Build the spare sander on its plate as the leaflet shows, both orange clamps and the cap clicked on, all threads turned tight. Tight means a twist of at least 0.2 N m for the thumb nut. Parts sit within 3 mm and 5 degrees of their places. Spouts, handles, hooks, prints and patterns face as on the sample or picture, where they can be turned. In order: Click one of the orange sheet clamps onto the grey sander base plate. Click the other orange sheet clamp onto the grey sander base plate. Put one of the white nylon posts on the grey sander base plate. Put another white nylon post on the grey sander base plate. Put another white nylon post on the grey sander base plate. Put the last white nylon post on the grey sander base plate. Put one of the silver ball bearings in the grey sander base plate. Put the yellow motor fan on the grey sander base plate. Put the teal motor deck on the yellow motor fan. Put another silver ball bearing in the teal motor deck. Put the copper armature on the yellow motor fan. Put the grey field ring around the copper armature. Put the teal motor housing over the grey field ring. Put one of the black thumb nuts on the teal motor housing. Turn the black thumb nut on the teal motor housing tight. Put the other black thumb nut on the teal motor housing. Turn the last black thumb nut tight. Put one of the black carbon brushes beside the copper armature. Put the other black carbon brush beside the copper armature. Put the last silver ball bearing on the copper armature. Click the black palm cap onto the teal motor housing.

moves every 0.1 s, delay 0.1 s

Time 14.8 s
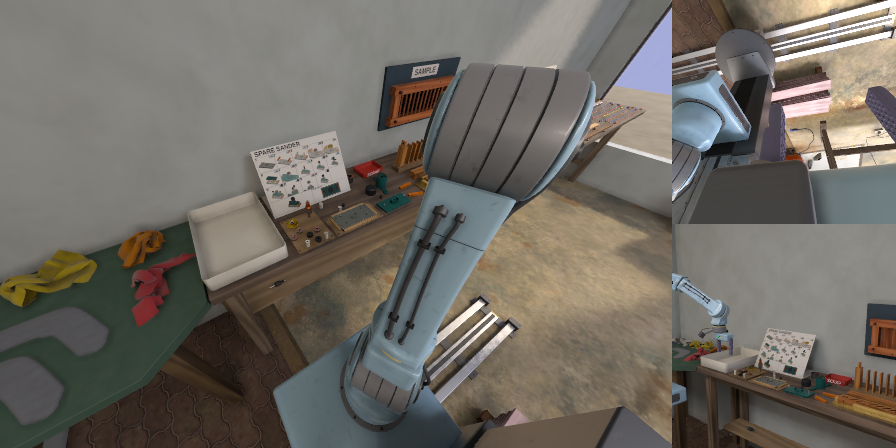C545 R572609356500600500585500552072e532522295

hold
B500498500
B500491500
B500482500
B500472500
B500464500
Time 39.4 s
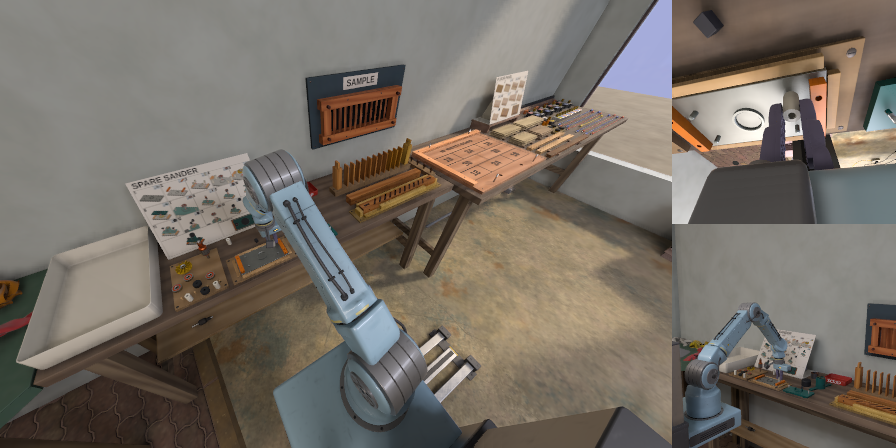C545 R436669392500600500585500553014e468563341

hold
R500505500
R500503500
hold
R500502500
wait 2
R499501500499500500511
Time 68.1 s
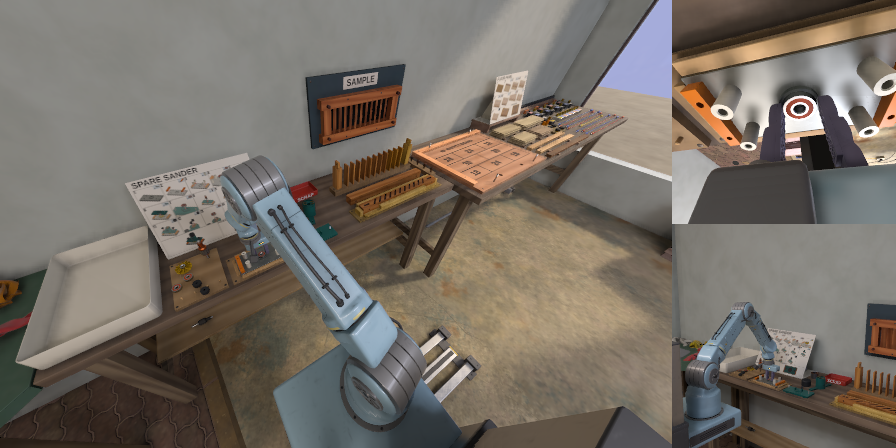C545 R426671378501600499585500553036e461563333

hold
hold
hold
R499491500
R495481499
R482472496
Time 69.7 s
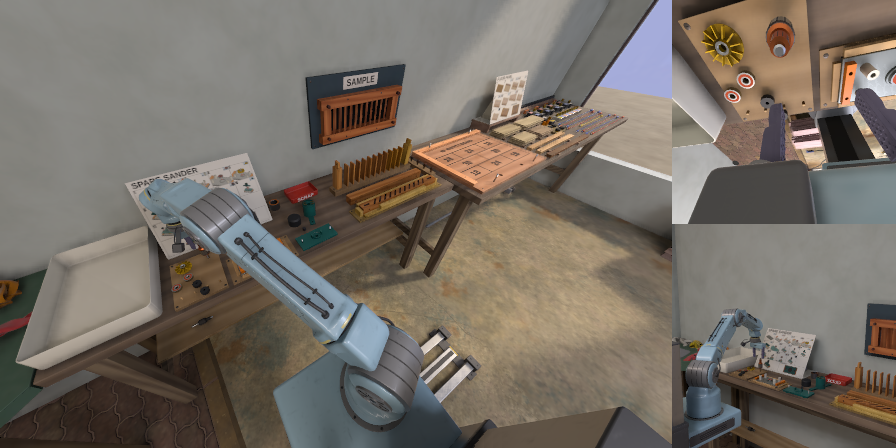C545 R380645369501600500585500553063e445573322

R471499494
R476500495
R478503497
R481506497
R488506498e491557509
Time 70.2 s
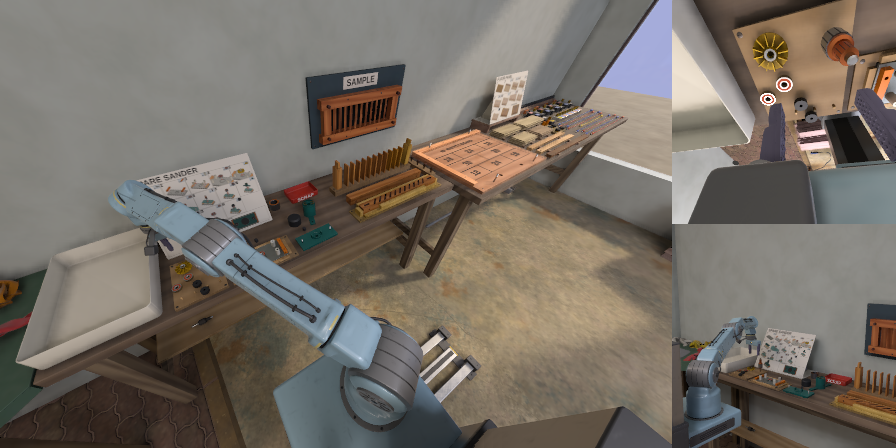C545 R365645366500600500585500553063e435593323

R496504498e495541510
Re499518506
hold
hold
hold
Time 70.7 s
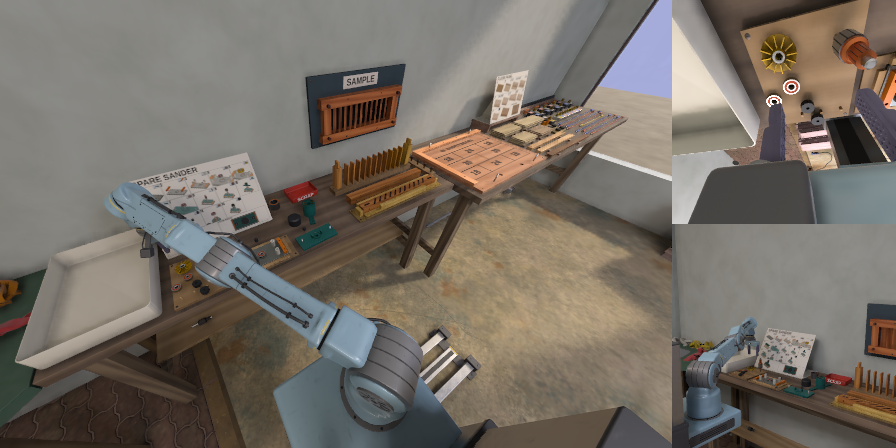C545 R363646365500600500584500554063e433609326

hold
R501500501500501500500 B500501500
R503500502 B500503500
R504500503 B500504500
R503501503 B500504500
R502500502 B500503500
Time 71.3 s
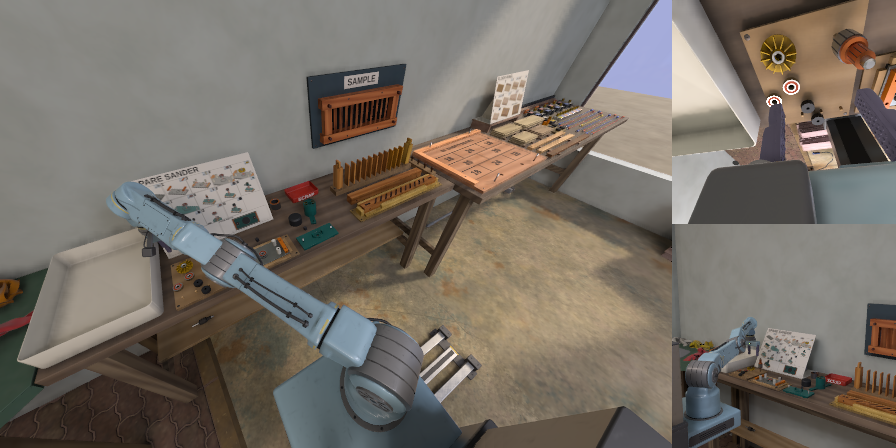C545 R364646366500600500585500553063e434614328

hold
hold
hold
B500505500
B500518500
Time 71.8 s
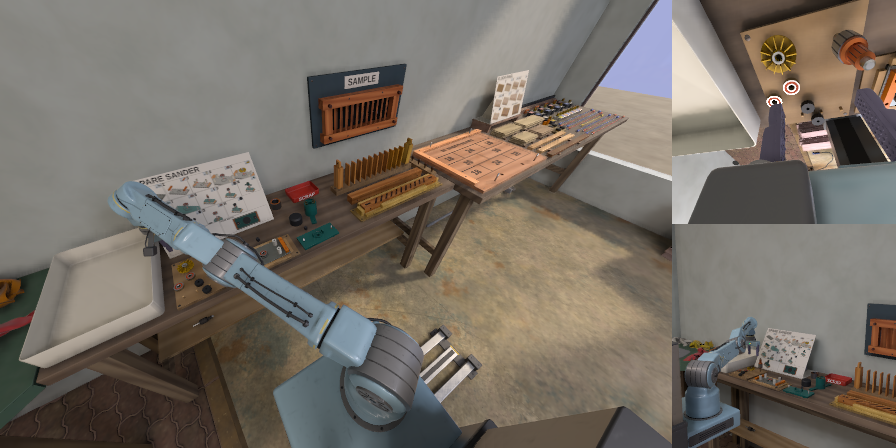C545 R365646366500600500585500553063e434614329

B500534500
B500546500
B500550500
B499546500
B499535500
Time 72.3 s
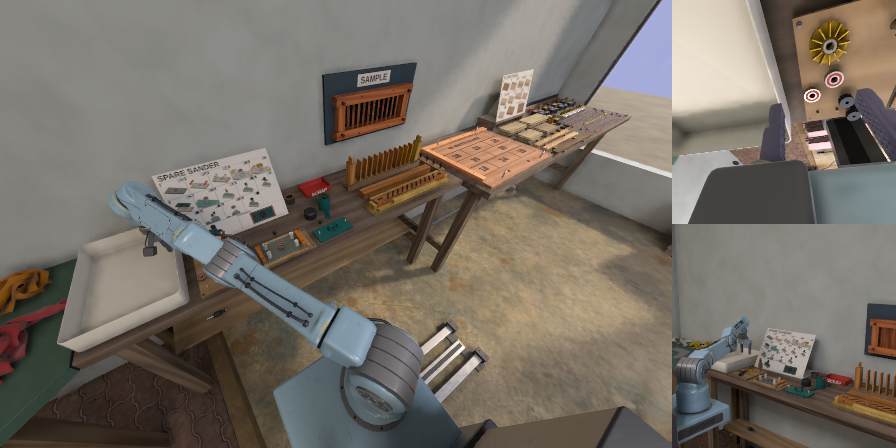C545 R365646366500600500585500553063e437614330

B500518500
hold
hold
hold
hold
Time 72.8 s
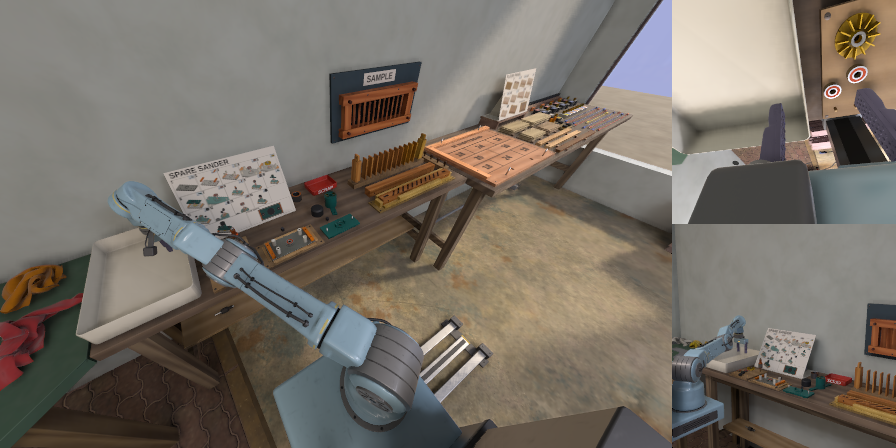C545 R365646366500600500585500553063e434614329

hold
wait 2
R501500502
R502501505
R503501508
R504501510
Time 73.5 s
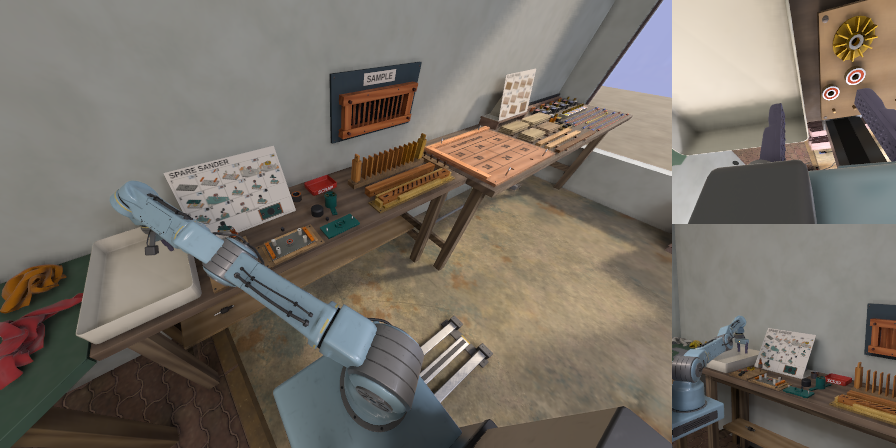C545 R365646368500600500585500553063e435614329

R505502511e501480499
R506503513501500499500e503476496
R508502512e502478498
R510503512500500500500e503477499
R511504511e504478498
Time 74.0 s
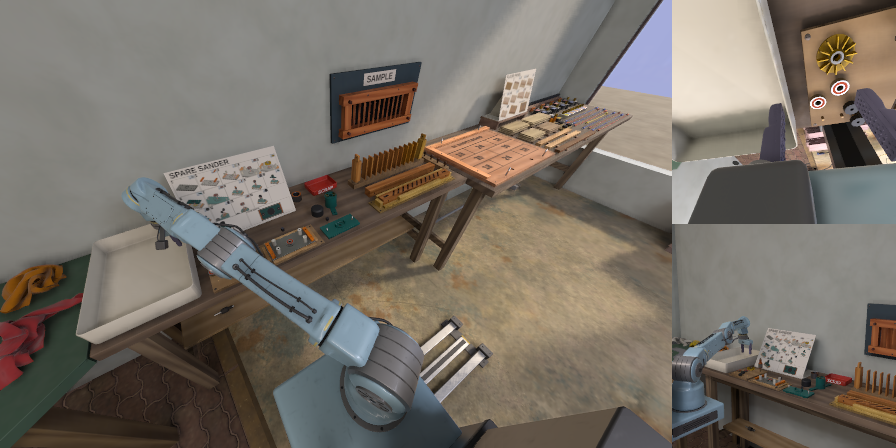C545 R369647374501600501585499553063e436604328

R511504509e504478498
R512505507
R512505505
R511504503
R510505502500500500500
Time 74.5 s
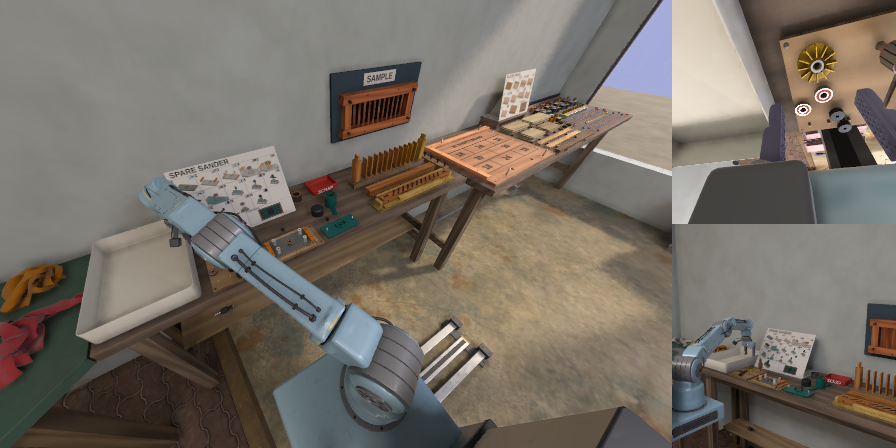C545 R375650378501600501585499553063e438593327

R509504500
R508503500
R505502500500499500500
R502501500
hold
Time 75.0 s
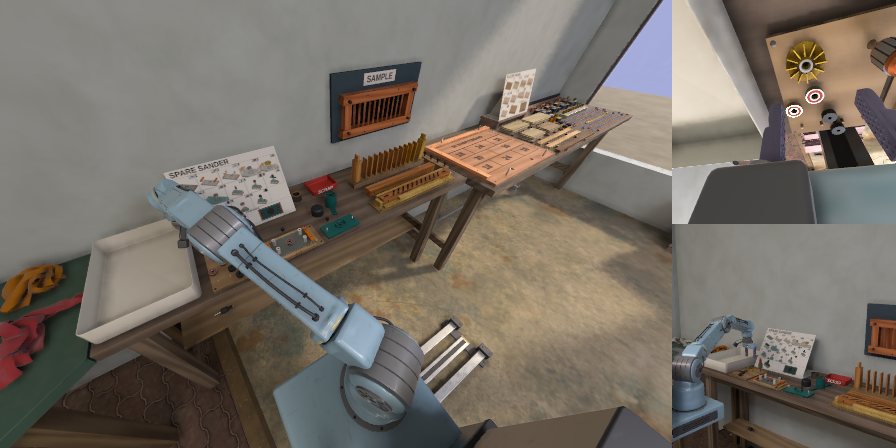C545 R379652378500600500585500553063e440586326

hold
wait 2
R500508500
R500516501
R499525501499500500500
R499529502
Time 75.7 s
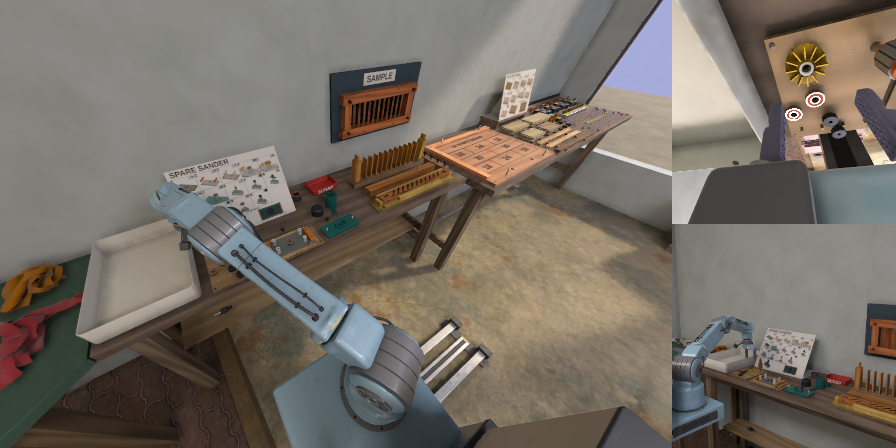C545 R379655378500600500585499553063e440587326

R499527502500501501500
R500520502
R500510501500500500500
R500503500
hold
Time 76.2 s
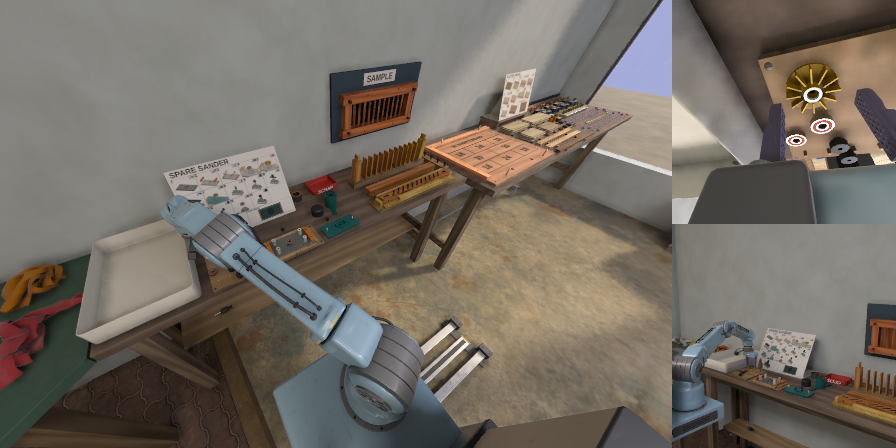C545 R379667379500600500585500553063e438593328

hold
R500506501
R501511501
R501514501
R501513500500500500483
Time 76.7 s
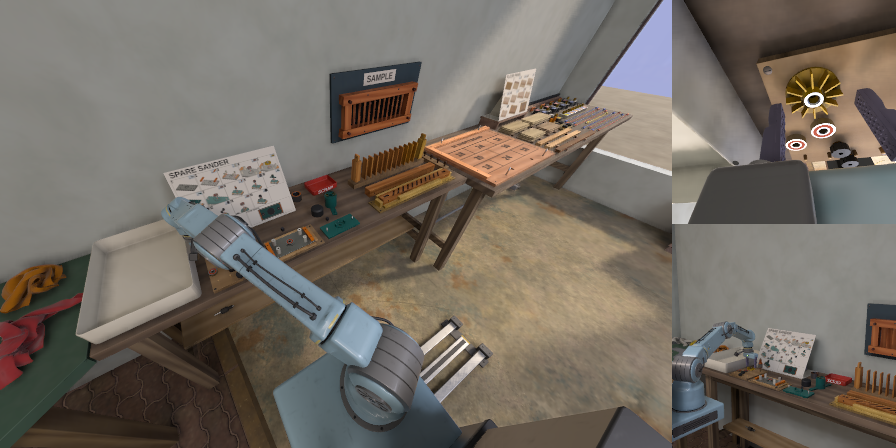C545 R379669379500600500585500553063e438595328

R501508500
R501502501
hold
R500500500
hold
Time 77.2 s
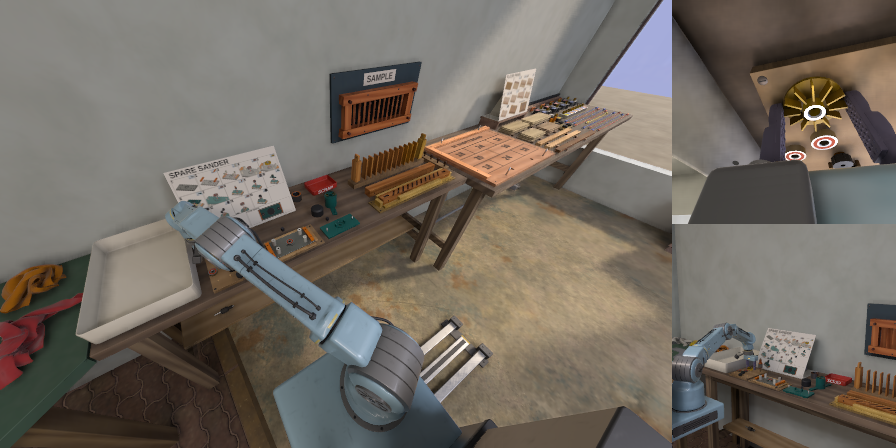C545 R380673380500600500585500553053e438596329

R500500500500500500490
hold
hold
R500490500
R500479500
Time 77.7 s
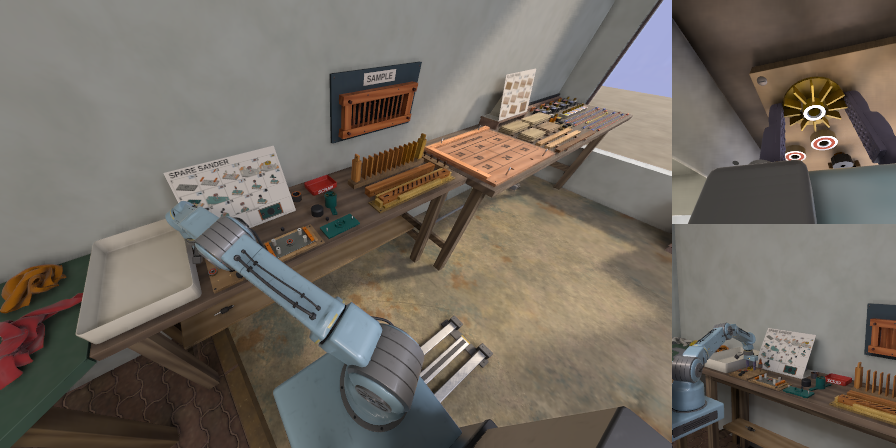C545 R380673380500600500585500553053e438596329

R502466500
R506458501
R513452503
R522456505
R533465507
